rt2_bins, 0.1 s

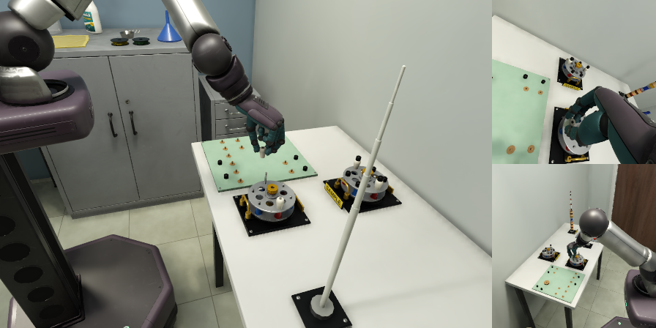R 485 -269 124, 0 0 -100, 82 -57 0, 9, tips 15 34 125, 24 57 126, 6 59 125, -10 41 60, -21 40 55. Base. Camera 151 -760 486, 42 71 -57, 87 -48 4

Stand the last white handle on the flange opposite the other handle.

0 128 125 123 128 128 128 255 128 128 128 128 128 128 128 128 128 128 128 128 128 128 128 128 128 128
